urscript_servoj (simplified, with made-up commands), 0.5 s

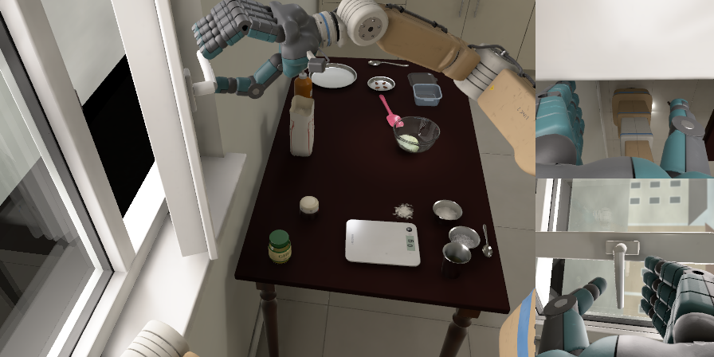R joints 32 83 107 90 -36 6, 638 -356 1530, 89 44 -11, 11 4 99, 62, tips 0 -45 180, 43 43 183, 14 43 183, -14 43 183, -43 43 183. L joints 56 -1 63 7 -115 108, 634 83 1064, 0 0 -100, 0 -100 0, 156, tips 0 97 180, 43 -93 183, 14 -93 183, -14 -93 183, -43 -93 183. Torso joints 660. Camera 390 362 1937, 18 -72 -67, -98 -19 -5
right: servoj([0.5532, 1.4569, 1.8692, 1.5623, -0.6316, 0.1045])
right: rq_move(153)
right: set_thumb([0.000, -0.045, 0.180])
right: set_index([0.043, 0.043, 0.183])
right: set_middle([0.014, 0.043, 0.183])
right: set_ring([-0.014, 0.043, 0.183])
right: set_little([-0.043, 0.043, 0.183])
left: servoj([0.9719, -0.0249, 1.0998, 0.1186, -2.0076, 1.8911])
left: rq_move(0)
left: set_thumb([0.000, 0.097, 0.180])
left: set_index([0.043, -0.093, 0.183])
left: set_middle([0.014, -0.093, 0.183])
left: set_ring([-0.014, -0.093, 0.183])
left: set_little([-0.043, -0.093, 0.183])
set_torso([0.660])

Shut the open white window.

right: servoj([0.7050, 1.0881, 1.8770, 1.0422, -0.7984, 0.2776])
right: rq_move(152)
left: servoj([0.9709, -0.0237, 1.1012, 0.1200, -2.0085, 1.8907])
